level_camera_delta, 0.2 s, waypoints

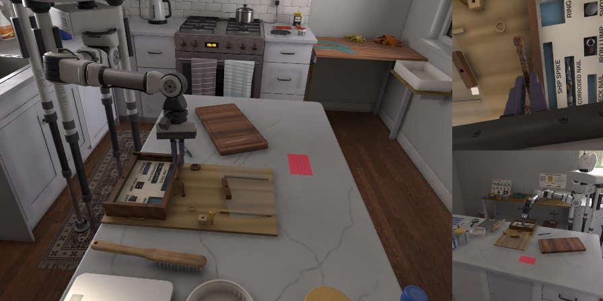R -124 553 800, 5 96 -26, -100 5 -2, 8. Base. Camera 1570, 2 54 84, 100 -3 0

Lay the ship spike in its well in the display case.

R467511515500506499492 B500500500
